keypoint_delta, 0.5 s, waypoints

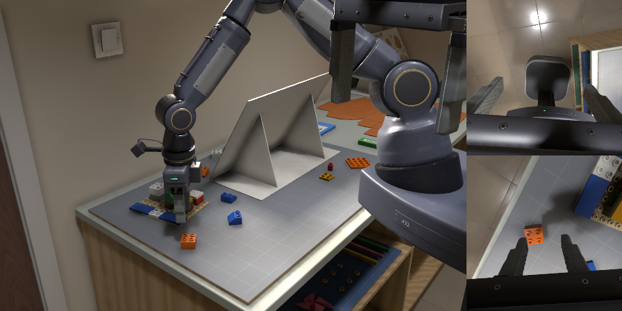R -124 491 844, 0 100 0, 8 0 100, 45. L 144 123 403, 0 100 0, -56 0 83, 110. Base. Camera 577, -1 39 92, 100 3 0

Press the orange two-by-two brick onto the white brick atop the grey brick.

R509525481503499499497499500 L500500500500500501500500501 B500500500
